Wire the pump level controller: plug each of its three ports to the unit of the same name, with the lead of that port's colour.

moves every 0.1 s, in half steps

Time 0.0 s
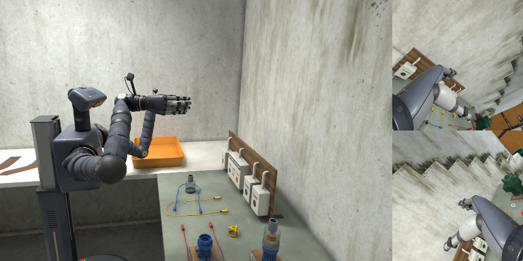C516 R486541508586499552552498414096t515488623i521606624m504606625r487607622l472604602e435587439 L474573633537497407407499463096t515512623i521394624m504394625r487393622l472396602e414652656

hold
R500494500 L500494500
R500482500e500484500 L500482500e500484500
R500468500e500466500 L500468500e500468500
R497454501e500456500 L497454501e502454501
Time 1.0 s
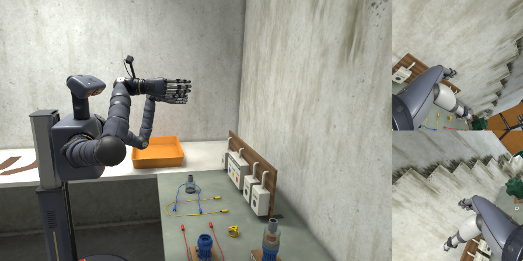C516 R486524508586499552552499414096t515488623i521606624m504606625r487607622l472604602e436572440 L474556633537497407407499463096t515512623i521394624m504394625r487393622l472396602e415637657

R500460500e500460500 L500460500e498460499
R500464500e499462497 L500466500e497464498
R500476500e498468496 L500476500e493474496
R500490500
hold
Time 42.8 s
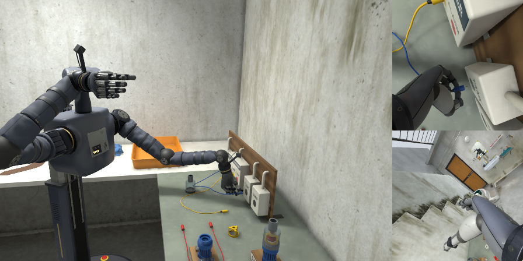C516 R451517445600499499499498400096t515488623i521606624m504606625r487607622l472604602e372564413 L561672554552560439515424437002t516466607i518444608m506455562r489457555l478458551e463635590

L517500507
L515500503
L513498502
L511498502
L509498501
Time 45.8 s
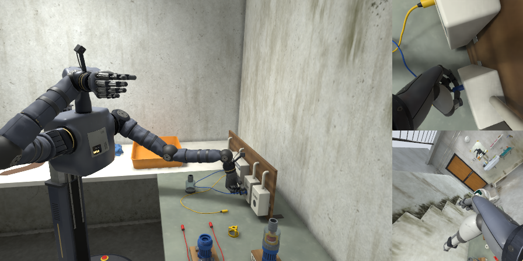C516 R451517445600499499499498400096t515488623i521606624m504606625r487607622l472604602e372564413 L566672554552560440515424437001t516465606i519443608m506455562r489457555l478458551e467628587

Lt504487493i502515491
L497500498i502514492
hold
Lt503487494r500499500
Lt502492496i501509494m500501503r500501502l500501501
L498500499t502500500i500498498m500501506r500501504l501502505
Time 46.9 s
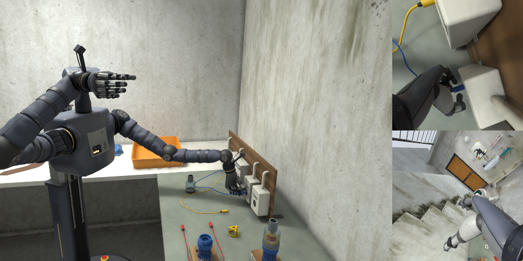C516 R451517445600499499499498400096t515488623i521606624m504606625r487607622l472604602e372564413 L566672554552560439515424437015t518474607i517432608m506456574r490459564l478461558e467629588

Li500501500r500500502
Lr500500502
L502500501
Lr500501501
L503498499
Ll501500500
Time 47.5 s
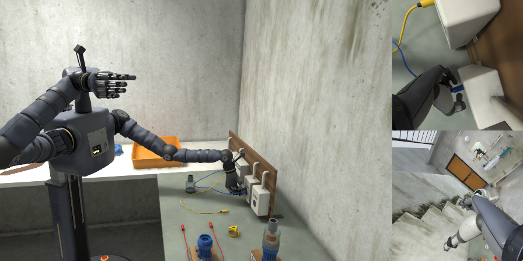C516 R451517445600499499499498400096t515488623i521606624m504606625r487607622l472604602e372564413 L566671554552560439515424437013t518473607i517433608m507456574r490460566l478461560e467628587

L500500500
hold
hold
L488488504
L474472507
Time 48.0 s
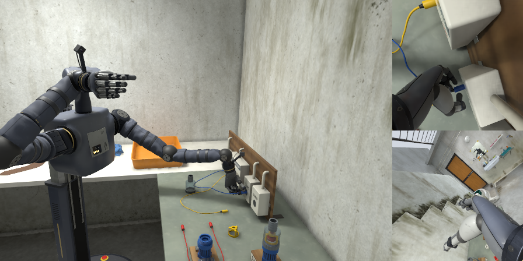C516 R451517445600499499499499400096t515488623i521606624m504606625r487607622l472604602e372564413 L565670555552560439515424437013t518473607i517433608m506456574r490460566l479461560e467629588

L467448510505502496500
L468424508513506492500
L478398500523512484500e501500517
L489380491533516476500e514482512
L495370485538518472500e521470504
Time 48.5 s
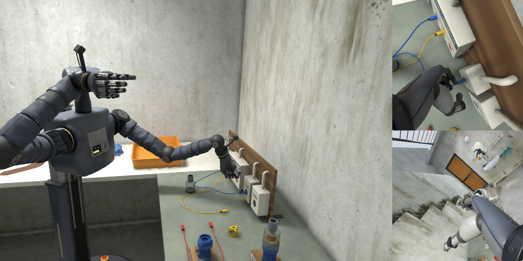C516 R451517445600499499499498400096t515488623i521606624m504606625r487607622l472604602e372564413 L559645555555564446499436423013t518473607i517433608m506456574r490460566l479461560e465632593

L494372487539518473500e523464501
L496384488534518477500e521462502
L497402491528514480500e518466502
L499430494520510484500
L498456496514506490500
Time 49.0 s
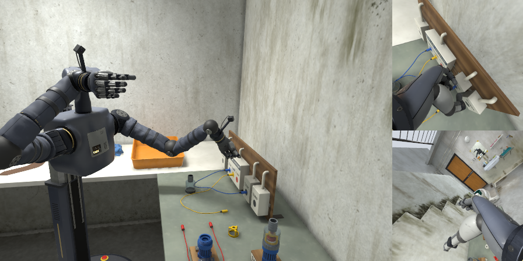C516 R451517445600499499499498400096t515488623i521606624m504606625r487607622l472604602e372564413 L558620553561566456478461411013t518473607i517433608m506456574r490460566l479461560e470623593

L499478497
L501492498501502498500
L500500500
L499500502500500500500
hold
L500500500
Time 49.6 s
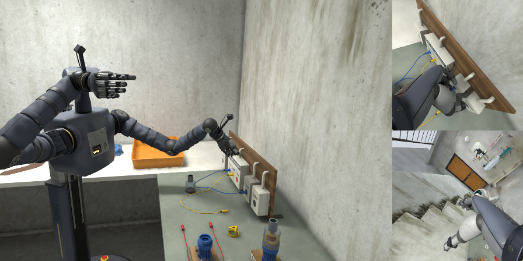C516 R451517445600499499499498400096t515488623i521606624m504606625r487607622l472604602e372564413 L558618553562566457477463410013t518473607i517433608m506456574r490460566l479461560e471622593

B501500505
B502500515
B502500527
R504500505 L502502504 B503500538
L501502506 B505500547
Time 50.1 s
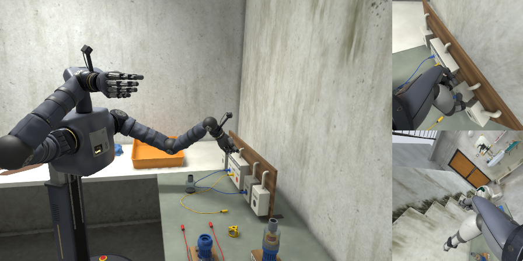C516 R458517451600499506506499400096t515488623i521606624m504606625r487607622l472604602e383564414 L558618566565566461483463409013t518473607i517433608m506456574r490460566l479461560e469622600

R502500504 B506500556
L501502503 B506500563
L501500503 B507500570
B508501575
R499498504 B508501579
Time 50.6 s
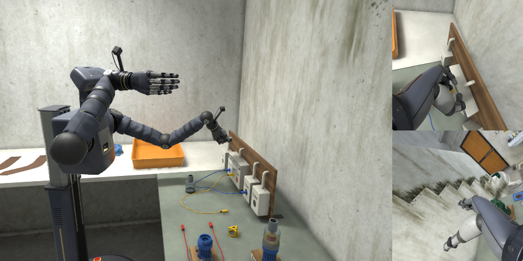C516 R483517477595499530530499405096t515488623i521606624m504606625r487607622l472604602e418564422 L552618612572566478505463407013t518473607i517433608m506456574r490460566l479461560e457623624

B508501580
L499500502 B508501580
B508501580
B508501578
B508501573
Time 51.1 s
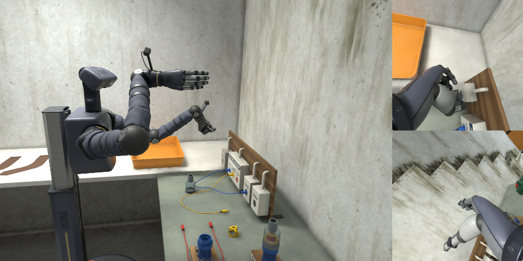C516 R504517515582499557557499418096t515488623i521606624m504606625r487607622l472604602e458563444 L530618665575566500532462413013t518473607i517433608m506456574r490460566l479461560e435623648

B507501567
B506501561
L499498497 B505500553
R498500496 B504500544
L501498496 B503500534
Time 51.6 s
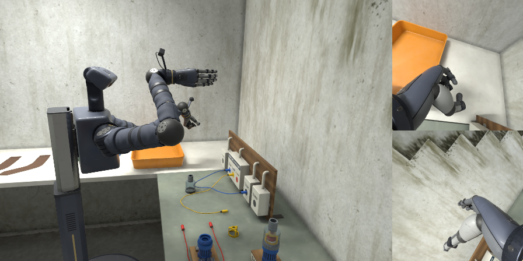C516 R511517546568499573573498432096t515488623i521606624m504606625r487607622l472604602e481563466 L504618698574566516550462422013t518473607i517433608m506456574r490460566l479461560e416623661

R501500496 B502500524
L502498497 B501500513
R499500494 L502498497
hold
hold
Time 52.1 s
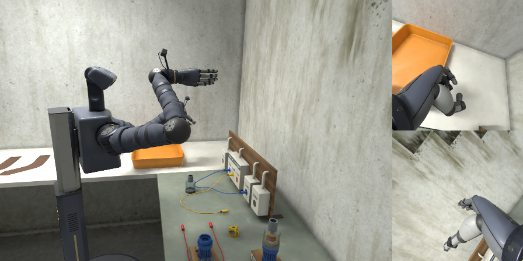C516 R511517552565499576576498435096t515488623i521606624m504606625r487607622l472604602e485564472 L498618704573566519554462424013t518473607i517433608m506456574r490460566l479461560e411622663

L500500500
hold
hold
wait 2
Rm500499500
Ri498500500m500485500r500492501l500499501
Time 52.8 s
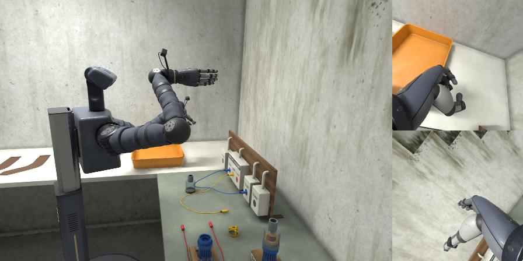C516 R511517552565499576576498435096t515488623i521606624m504606625r487607622l472604602e485564471 L498618703573566519554462424013t518473607i517433608m506456574r490460566l479461560e412622663

Ri496500500m500453485r500462496l502480507
Ri495500500m501445465r502437471l505448498
Rm502459453r502447450l507438471
Ri498500500m502483464r502474452l505459452
Rm501495483r501496473l502486462
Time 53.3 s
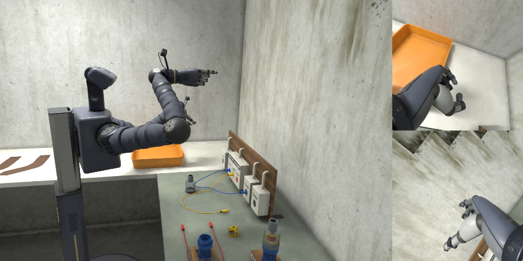C516 R511517552565499576576499435072t515488623i516604624m506545580r489540576l479538578e485564471 L498618703573566519554462424013t518473607i517433608m507456574r490460566l479461560e412622663

Rm501498495l500500483
hold
R504506501499502502500t500508501i500492501r500500499l501501498
R512518503497504505500t500512501i500489501r500500499
R525536509494506508500t500513501i500487501
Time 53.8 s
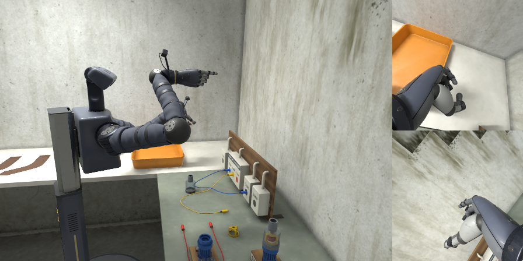C516 R512518552566500575575499434064t515492624i516600625m507543575r490540567l479539561e486564472 L498618703573566519554462424013t518473607i517433608m506456574r490460566l479461560e412622663

R537556513492510512500t500511497i499487491l500500499
R548580515491516518500t500511491i500486486
R555598515490518519500t501513483i501488484e513520513
R553610514487518520500i501490490e511522509
R547616509488516518500t500511491i501490496
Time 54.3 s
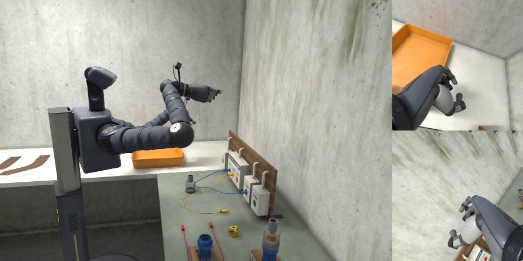C516 R524539555573515567567503426032t517513612i516578610m507543575r490540566l479539560e489569475 L498618704573566519554462424013t518473607i517433608m506456574r490460566l479461560e412622663

R538620508491514518500t501511497i501494499
R533622505492514516500t501510499i501495500
R528624502490514515500t500500499i500498499e508536503
R522624500490512515500t500504498i501492497m500500498r500500498l500500498e505532503
R517624497493512514500t500499500i500498500m499500500r500500499l501500500e505536503
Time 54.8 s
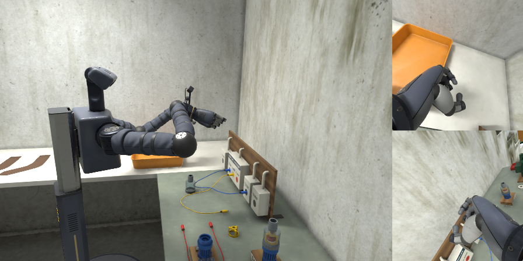C516 R534575556578534553555505417017t517524606i517567607m507543574r490540566l479539559e491579476 L498618704573566519554462424013t518473607i517433608m506456574r490460566l479461560e412622663

R513626494493512514500t500502500r500500501l500500501e506542506
R509628489491510513500t500501500i500498501r500500501l500500501e504542505
R506628487491510513500t501510497i502490496m500500497r500500498l500501498e501540503
R503626485491512513500t500502500i500498500m501500500r500500499l501500500e501550506
R501624484493512514500t500499501i499504501r500500501e497572508
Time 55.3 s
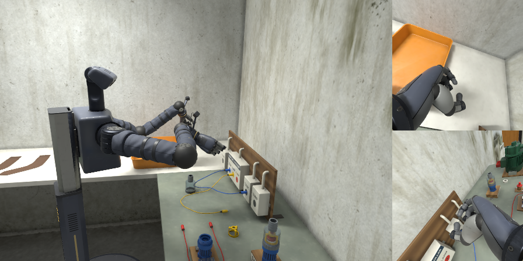C516 R536610553578547542545505411006t518531605i519560605m506543572r490540565l479539558e492591477 L498618703573566519554462424013t518473607i517433608m506456574r490460566l479461560e412622663

R499626483493512514500l500500501e492584502
R499626480491512513500r500500501e486584503
R498624477491512513500e481582504
R497624476491512513500e476580503
R495624478493512514500e473576504
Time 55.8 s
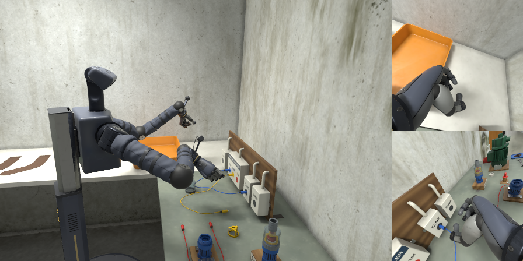C516 R536644547575559530535503406013t517527606i517567608m507543574r490540566l479539559e488613478 L498618703573566519554462424013t518473607i517433608m506456574r490460566l479461560e412622663

R497624476492512516500e472570506
R497616476491512513500e473562508
R495602478492510512500e475552510
R497580483493508510500e480538508
R496554488496506507500e484530506
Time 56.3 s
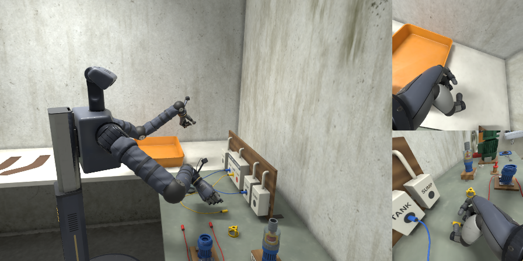C516 R535673540570569518525500403013t517527606i517567608m507543574r490540566l479539559e481628481 L498618703573566519554462424013t518473607i517433608m506456574r490460566l479461560e412622663

R497530493498504503500e488522504
hold
R500502500
hold
hold
R503502499499500504500
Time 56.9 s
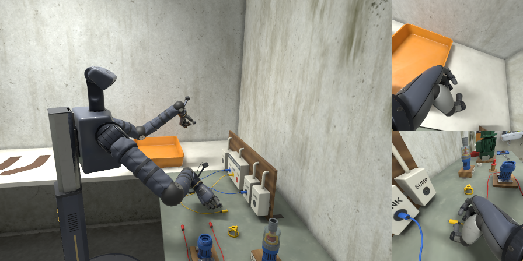C516 R535677540569571516523500403013t517527606i517567608m507543574r490540566l479539559e479631481 L498618703573566519554462424013t518473607i517433608m506456574r490460566l479461560e412622663

R508508498499500509500e494508501
R514514497498498513500e491514503
R517520497496498517500e491518506
R519522496494498520500e492516512
R521524497494500520500e498510513
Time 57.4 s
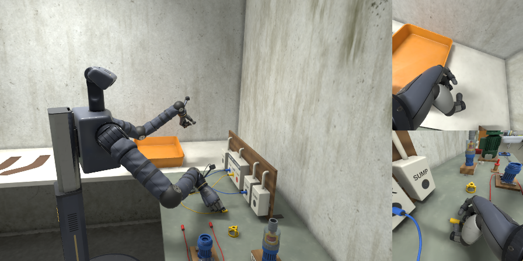C516 R539682539557581515524500403013t517527606i517567608m507543574r490540566l479539559e478634483 L498618703573566519554462424013t518473607i517433608m507456574r490460566l479461560e412622663

R516524498497500515500
R508526498499500509500
R504526498
R500524500
hold
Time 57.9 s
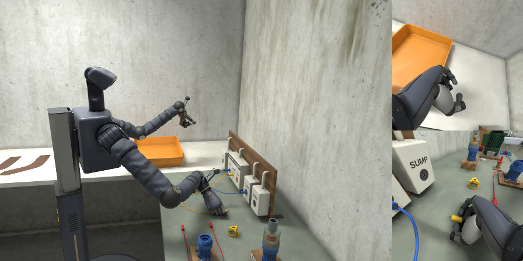C516 R540689538553584514524501403013t517527606i517567608m507543574r490540566l479539559e477636485 L498618703573566519554462424013t518473607i517433608m506456574r490460566l479461560e412622663

hold
R500500500m499501500
Rt500505500i500495500
hold
hold
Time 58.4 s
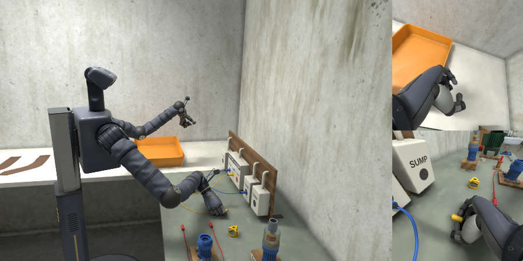C516 R540689538553584514524501403007t517531606i518563608m506544574r490540566l479539559e477636485 L498618703573566519554462424013t518473607i517433608m506456574r490460566l479461560e412622663

Ri500495500m500500501
Rt500501500i500495500
Rt500501500i500495500
Rt500503500i500500499
Rt501501499i501498499
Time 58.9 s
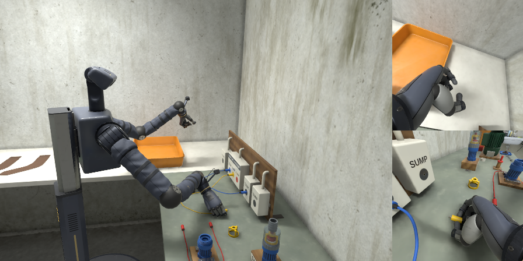C516 R540689538553584514524501403004t517533607i518560608m506544574r490540566l479539559e477636485 L498618703573566519554462424013t518473607i517433608m506456574r490460566l479461560e412622663

Rt501506497i501493497m500500498r500500498l500500498
Rt501510494i502488494m500500497r500500497
Rt501511494i502488493m500500497r500500497l501500497
Rt501512494i502488493m500500497r500500497
Ri502488494m500500497r500500497l501501498
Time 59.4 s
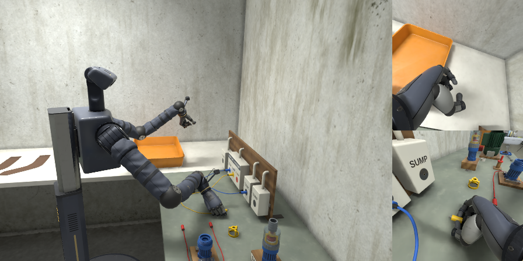C516 R540689538553584514524501403001t518535606i518557607m506544570r490540562l479539556e477636485 L498618703573566519554462424013t518473607i517433608m506456574r490460566l479461560e412622663

Rm500500497r500500497l501501498
Rm500500497r500500497l500500498
R500492500t502517490i504483489m500500497r500500497l500500498
R500480500t502519488i504481487m500500497l500500498
R498458496502500501500t503520488i505480487m500500497r500501498l500501498
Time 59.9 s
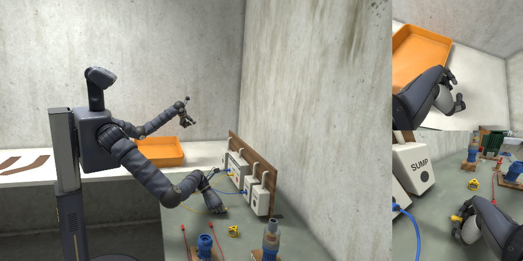C516 R540687538553584514524500403001t517535606i518557608m506544566r490540559l479540553e478636485 L498618703573566519554462424013t518473607i517433608m506456574r490460566l479461560e412622663

R494434491507500504500m500501498l500501498
R488418478518502509500m500501498r500501499e504460450
R479412462533504515500e494448422
R489424455544504520500t503521487r499501499l500501499e485444411
R513448458549504523500e480448422
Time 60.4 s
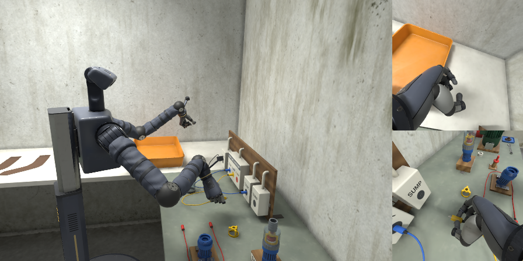C516 R537666531543583535520529406001t518535606i518557608m506545563r490541557l478542551e477625470 L498618703573566519554462424013t518473607i517433608m506456574r490460566l479461560e412623663

R550478468551504524500
R584510479551504521500r500502499
R596532489543504519500
R589536499530504513500
R572530504516502505500
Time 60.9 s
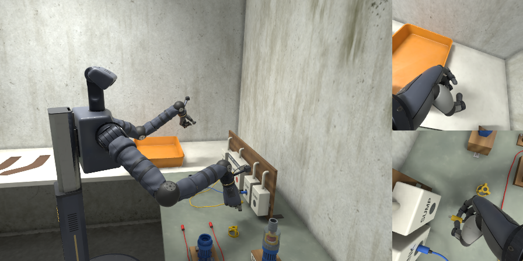C516 R558670529532571563509563423001t518535606i518557608m506545563r490543556l478542551e476623467 L499618703573566519554463424013t518473607i517433608m506456574r490460566l479461560e412622663

R549520506506500502500
R528512504
hold
hold
hold
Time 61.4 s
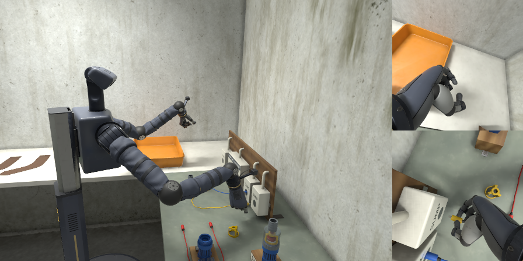C516 R563672529532570564509565424001t518535606i518557608m506545563r490543556l478542551e479625473 L498618703573566519554462424013t518473607i517433608m506456574r490460566l479461560e412622663

R509500501499500497500
R518498502501500496500
R521498502
R519498500
R515500503501502498500
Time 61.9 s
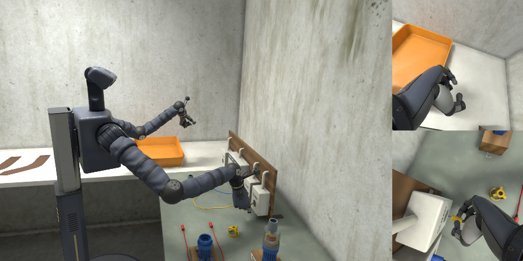C516 R567672530534569564511565424001t518535606i518557608m506545563r490543556l478542551e480625475 L498618703573566519554462424013t518473607i517433608m506456574r490460566l479461560e412622663

R512500503
R511500502
R511498502
R509500501
hold
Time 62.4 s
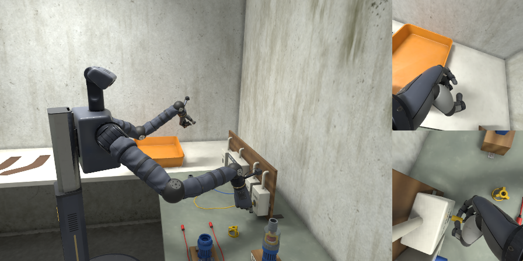C516 R569672530534569564510565425001t517535606i518557608m506545563r490543556l478542551e481625477 L498618703573566519554462424013t518473607i517433608m506456574r490460566l479461560e412622663

hold
R508498503499500502500
R509496504499500504500
R514496504
R517496507499502502500
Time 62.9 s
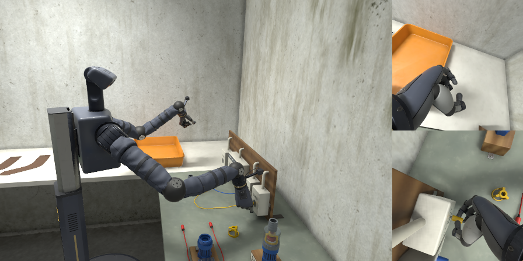C516 R570672530533570563509565424001t516535606i518557608m506545563r490543556l478542551e482625479 L498618703573566519554462424013t518473607i517433608m506456574r490460566l479461560e412622663

R522496507
R523496508
R525496509
R523494508
R523494508
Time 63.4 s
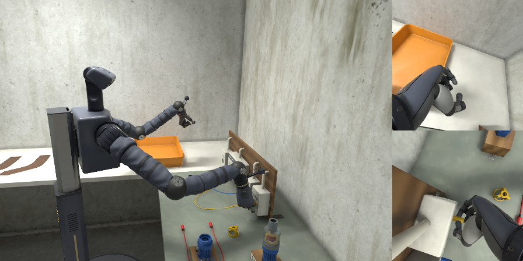C516 R572672530533571562507564423000t514536605i518558608m506545563r490543556l478542551e484625482 L498618703573565519554462424013t518473607i517433608m506456574r490460566l479461560e412622663

hold
hold
hold
R512496503t506518490i504480487
R503498502t506516491i504482488
R497498501t506515492i504483490
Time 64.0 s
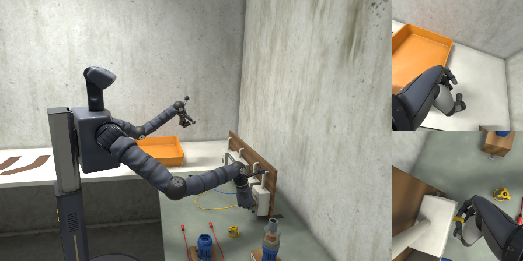C516 R572672530534571562508564424000t514536605i518558608m506545563r490543556l478542551e483625481 L498618703573566519554462424013t518473607i517433608m506456574r490460566l479461560e412622663

R493500500t505514492i503484490
R493500500t504513493i503485491
Ri503486492
Rt502513493
R496498499t502512493i502487492 L500500500
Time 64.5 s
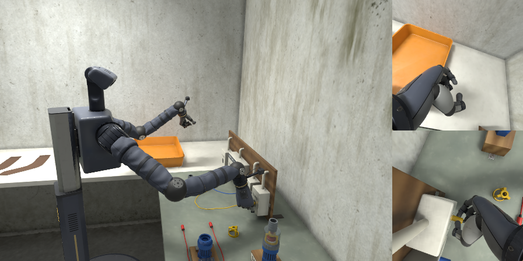C516 R571672530534570563508564424001t516535606i518557608m506545563r490543556l478542551e483625480 L498618704573566519554462425013t518473607i517433608m506456574r490460566l479461560e412622663

Rt502509495i502490494
R497498501t500503498i500496498 L498498499
R499498502t500499500i499500500
Rt500498500i500502500
Rt500497500i500503499
